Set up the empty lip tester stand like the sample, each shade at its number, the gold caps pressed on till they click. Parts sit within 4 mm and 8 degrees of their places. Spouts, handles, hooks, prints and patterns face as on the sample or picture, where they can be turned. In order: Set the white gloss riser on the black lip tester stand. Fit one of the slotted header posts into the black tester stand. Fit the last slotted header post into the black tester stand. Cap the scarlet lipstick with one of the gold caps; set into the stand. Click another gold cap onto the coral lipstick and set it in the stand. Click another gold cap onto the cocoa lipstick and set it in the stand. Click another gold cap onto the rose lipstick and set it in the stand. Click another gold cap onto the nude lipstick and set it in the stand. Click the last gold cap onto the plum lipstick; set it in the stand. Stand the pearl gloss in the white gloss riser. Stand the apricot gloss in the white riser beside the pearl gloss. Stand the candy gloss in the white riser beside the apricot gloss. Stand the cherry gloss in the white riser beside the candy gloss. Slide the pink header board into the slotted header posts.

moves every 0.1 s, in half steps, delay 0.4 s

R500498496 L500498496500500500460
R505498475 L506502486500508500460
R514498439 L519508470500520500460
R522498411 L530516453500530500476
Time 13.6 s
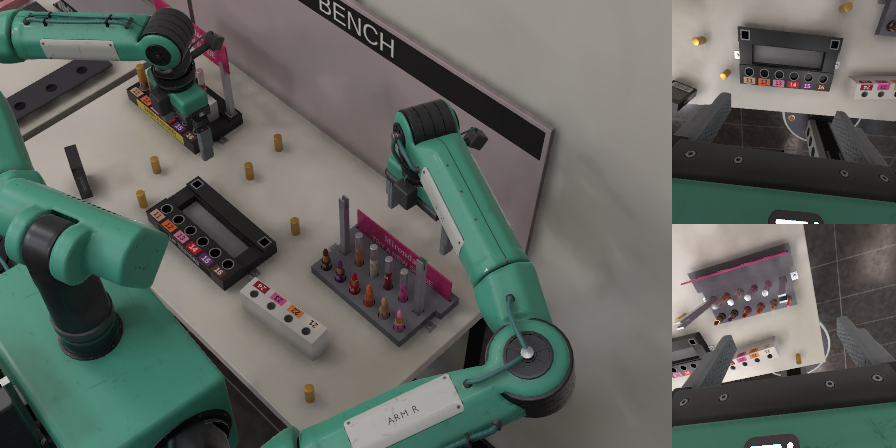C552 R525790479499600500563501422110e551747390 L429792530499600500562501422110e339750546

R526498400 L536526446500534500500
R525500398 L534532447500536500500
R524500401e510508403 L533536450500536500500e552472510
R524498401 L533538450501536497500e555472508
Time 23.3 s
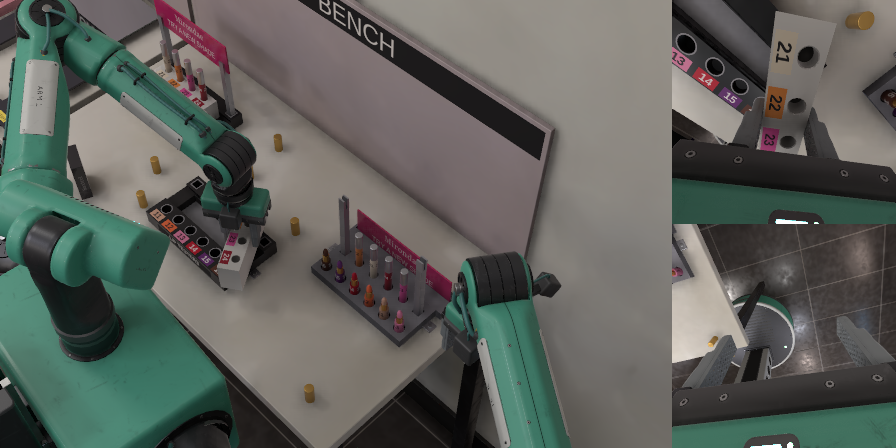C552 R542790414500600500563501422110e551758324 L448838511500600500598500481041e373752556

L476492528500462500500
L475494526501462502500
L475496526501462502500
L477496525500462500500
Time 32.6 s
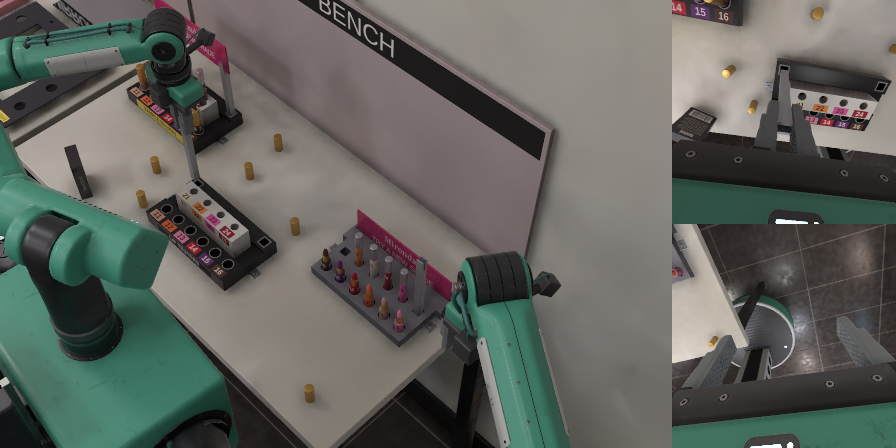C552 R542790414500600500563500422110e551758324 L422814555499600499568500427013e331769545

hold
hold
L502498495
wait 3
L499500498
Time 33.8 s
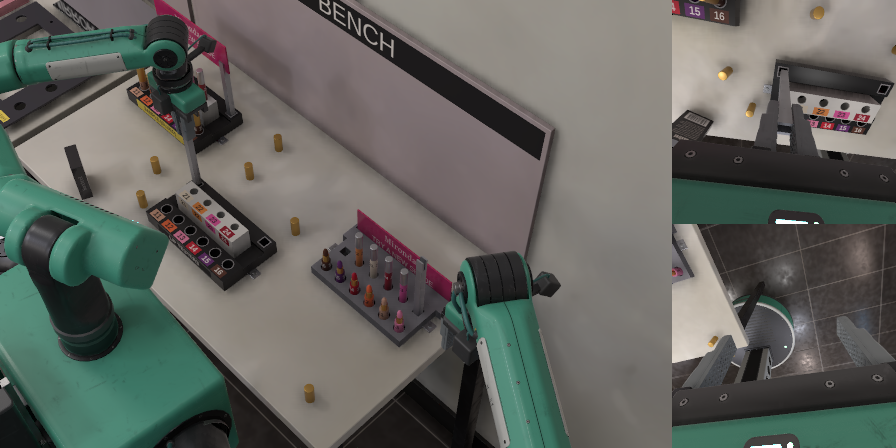C552 R542790414500600500563500422110e551758324 L422815555499600499568500427013e331769545

L499520498
L499518498
hold
L499500498
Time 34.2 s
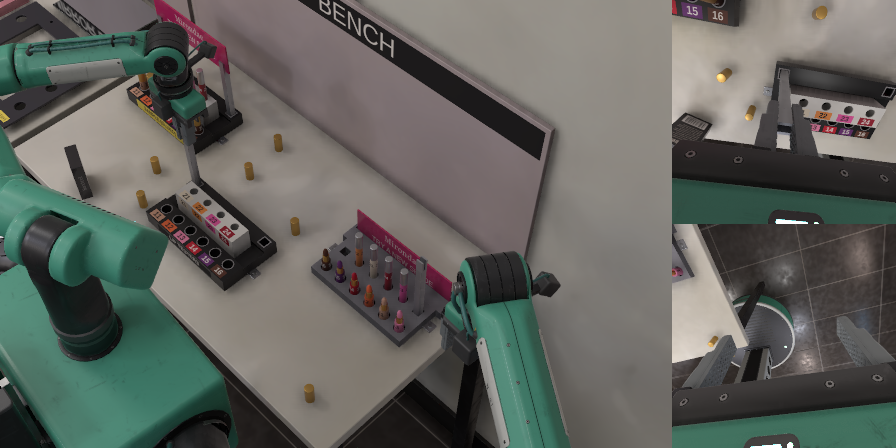C552 R542790414500600500563500422110e551758324 L422819555499600500568501427013e330770545

hold
hold
L499498498500500500518
hold
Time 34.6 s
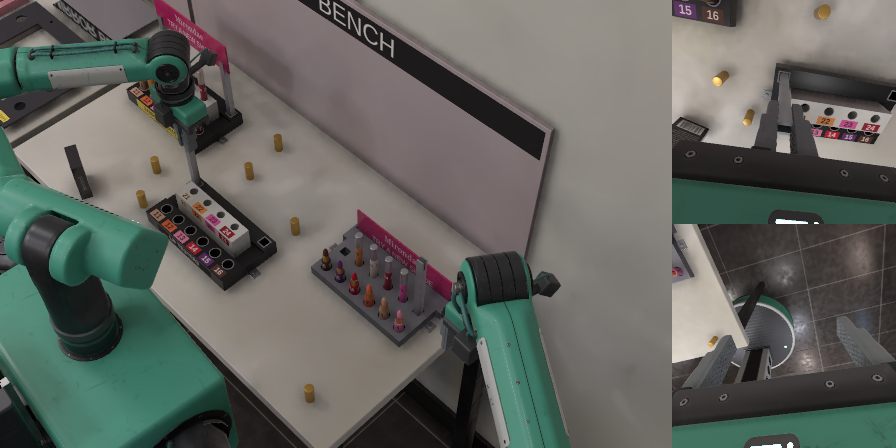C552 R542790414500600500563500422110e551758324 L422823555500600500568500427013e330771545

hold
hold
L499486498
L499464498
L503446496
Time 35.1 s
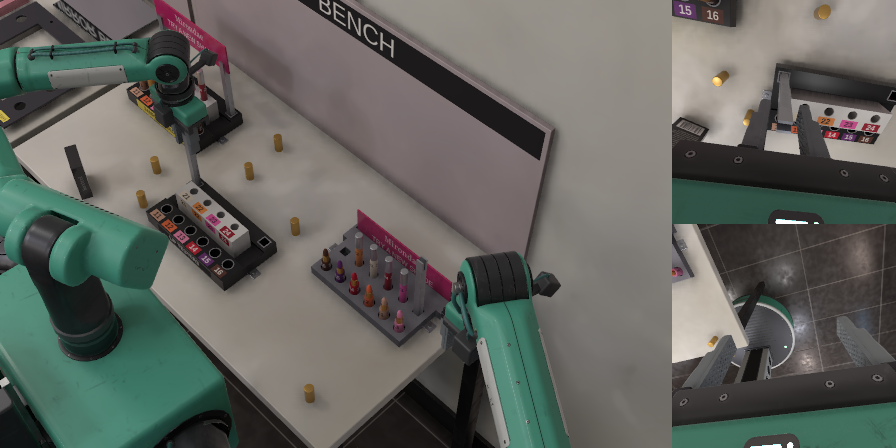C552 R542790414500600500563500422110e551758324 L422823555500600500568500427031e330771545

L504438494e513480504
L520446481
L548464462
L573482445
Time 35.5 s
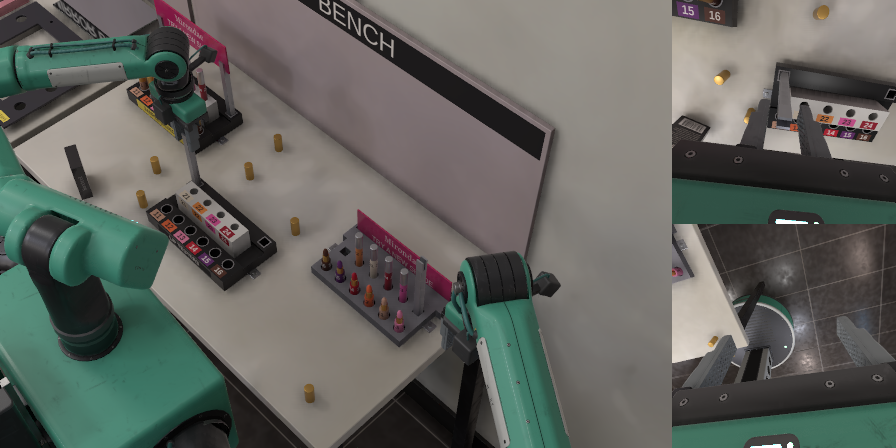C552 R542790414500600500563500422110e551758324 L422818555500600500568500427031e331770545

L587490436
L590492435e598454529
L591494432e604452524
L591494432e608458520
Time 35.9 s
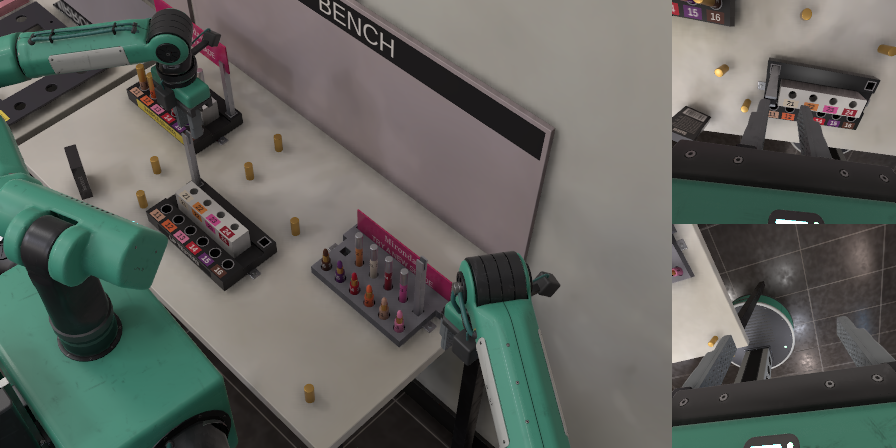C552 R541790414500600500563500422110e551758324 L427809551500600500568500427031e336765547

L589498433e612464513
L589498433e613466506
L589498433e616474500
L589498433e615476494
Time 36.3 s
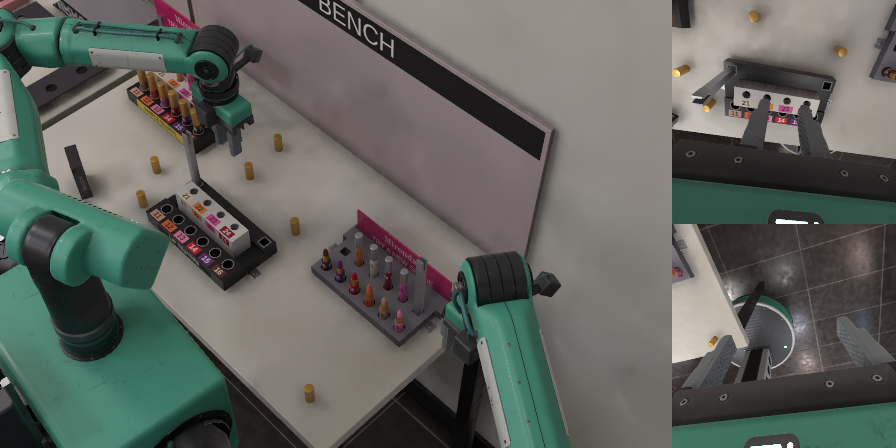C552 R542790414500600500563500422110e551758324 L449807536499600500568501427031e361754554

L589498433e614478487
L589498433e613478479
L589498433
L589500433
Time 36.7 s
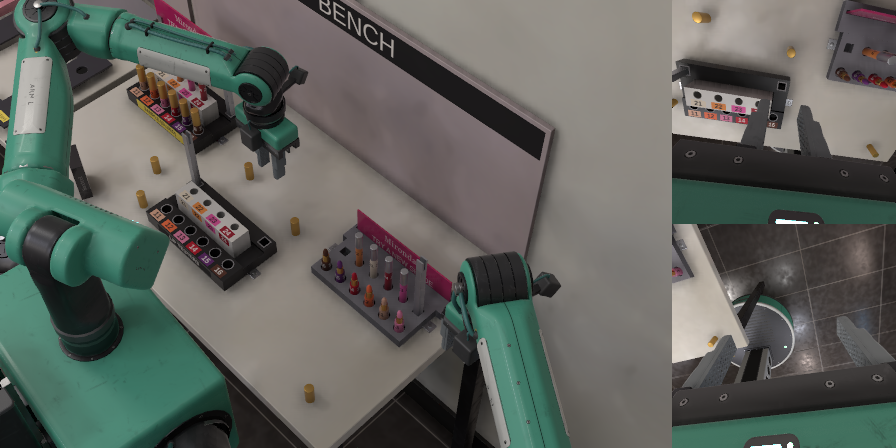C552 R542790414500600500563500422110e551758324 L468807522499600500568501427031e386747555

L588500435
L588500435e604496457
L588502434e601498452
L588502434e598500446
